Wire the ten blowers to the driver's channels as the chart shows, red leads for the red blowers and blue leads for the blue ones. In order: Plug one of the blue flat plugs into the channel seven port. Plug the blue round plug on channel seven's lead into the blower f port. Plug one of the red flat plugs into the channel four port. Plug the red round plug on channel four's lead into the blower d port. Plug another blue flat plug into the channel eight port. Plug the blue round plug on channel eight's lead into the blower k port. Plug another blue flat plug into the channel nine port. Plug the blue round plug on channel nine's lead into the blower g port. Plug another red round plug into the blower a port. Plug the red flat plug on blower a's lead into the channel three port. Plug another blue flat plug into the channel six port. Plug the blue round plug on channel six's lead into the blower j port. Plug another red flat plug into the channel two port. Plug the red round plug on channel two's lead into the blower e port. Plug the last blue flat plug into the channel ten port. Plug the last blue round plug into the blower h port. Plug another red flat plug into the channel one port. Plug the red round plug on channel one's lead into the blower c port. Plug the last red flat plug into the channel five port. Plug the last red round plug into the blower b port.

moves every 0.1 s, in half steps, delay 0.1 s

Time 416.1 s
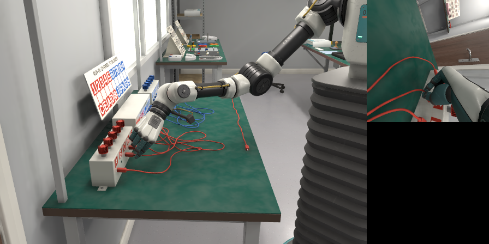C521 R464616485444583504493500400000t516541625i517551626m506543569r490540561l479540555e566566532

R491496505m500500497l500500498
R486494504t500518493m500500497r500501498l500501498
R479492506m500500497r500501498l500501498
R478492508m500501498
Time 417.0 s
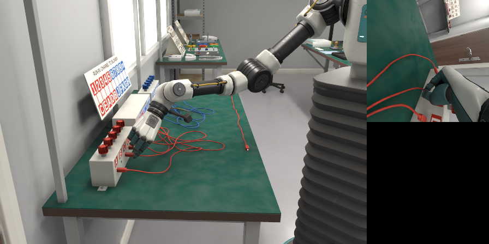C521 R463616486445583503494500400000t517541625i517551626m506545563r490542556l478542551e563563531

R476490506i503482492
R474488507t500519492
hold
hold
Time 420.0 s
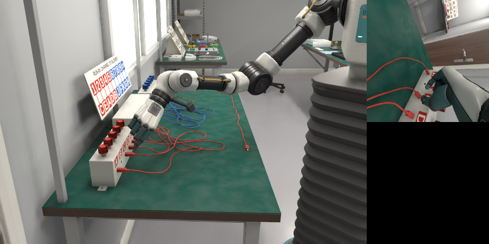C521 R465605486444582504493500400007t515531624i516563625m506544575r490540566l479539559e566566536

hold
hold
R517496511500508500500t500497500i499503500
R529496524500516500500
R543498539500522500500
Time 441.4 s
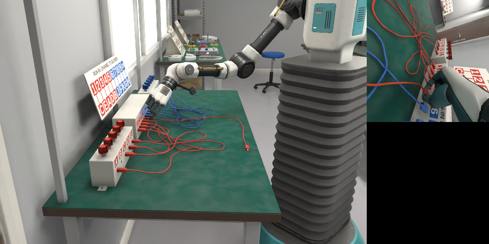C521 R468614572445583502488494401002t515536625i516562626m507545563r489543556l478542551e570571624

Rt501512496i502486496
Rt500515495i502484495
Rt500517494i502482494
Rt501519493i503480493
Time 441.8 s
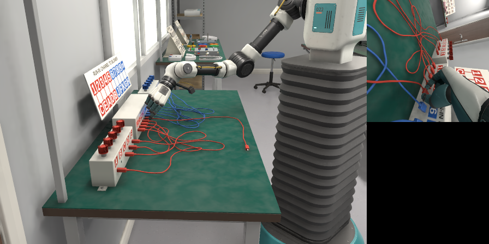C521 R468614572445584503490497401002t516536625i516562626m507545563r489543556l478542551e569570623

R499496502502498501500t502524490i505474490
R495496503504492501500t503531485i506468484
R493496505504486501500t503532485i507467484
R489496507504486501500
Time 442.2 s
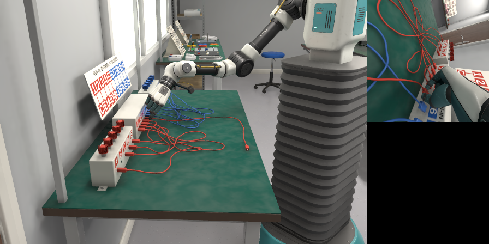C521 R467614572445584502494498400001t516537624i515561626m507545562r489543556l478542551e568570622

R488496508504490501500t501531485
R486496507502492501500
R484496507502494501500
hold
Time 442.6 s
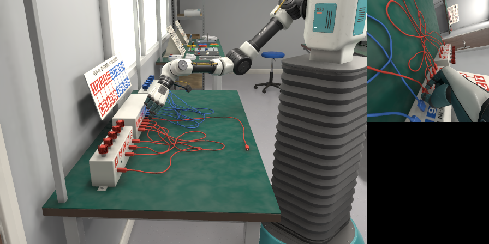C521 R466614573445584499502500400001t517537624i515561626m507545562r489543556l478542551e565567622

R490498502502502501500
R492496501
hold
R492496504
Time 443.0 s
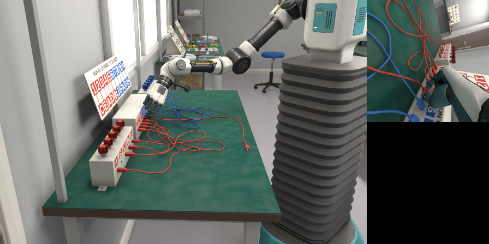C521 R466614573446584499501500400001t517537624i515561626m507545562r489543556l478542551e564566622

hold
Rt499528487i506470486
R499496502t498522491i505475490
R504496501t498515495i503482494
R504496501500500500500t500505498i501494498
Rt501499500i500501500
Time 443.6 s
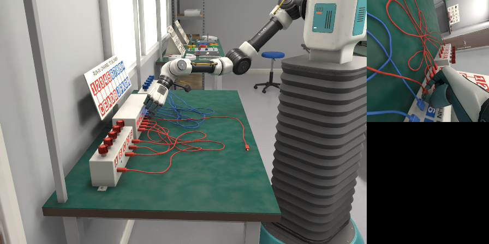C521 R466614573445584500501500400002t516536625i515562626m507545562r489543556l478542551e565567622

Rt501497500i500503500
Rt501495500i500504500
Rt500492500i500503499m500499505r500498503l501498502
Rt499491500m500499504r500499503l501497503
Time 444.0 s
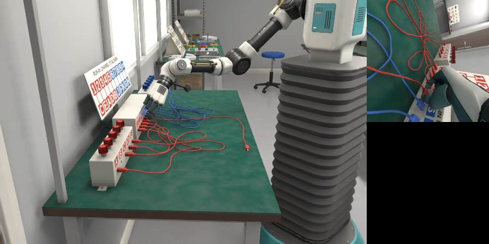C521 R466614573445584499501500400005t516535624i515566626m507545563r489543556l478542551e565567622

Rt499491501i500500499m500499508r500498507l501498506
Rt498490501m499500505r500500504
Rr500500503l500500503
Rt499490502i500500501m500500502r500500502l500500502
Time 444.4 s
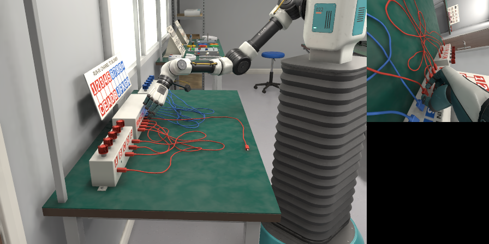C521 R466614573445584499501500400007t515532623i515565625m506544570r490541562l479539557e565567622

R503498503t499490502i499500501m500500502r500500502l500500502
Rt499490502m500500502r500500502
R503496503t499490502m500500502r500500502
R505488504t499490502m500500502
R512476505t499490502r500499501
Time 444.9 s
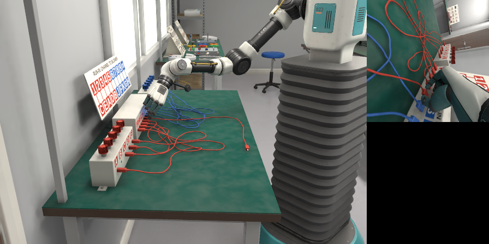C521 R466614572445584499501500400008t515531624i515564625m506544573r490541565l478539559e565567622

R520458507501506498500
R530450507501512493500t500493501
R538456508499520486500t501504500i500499500
R541468511498528480500t501507499
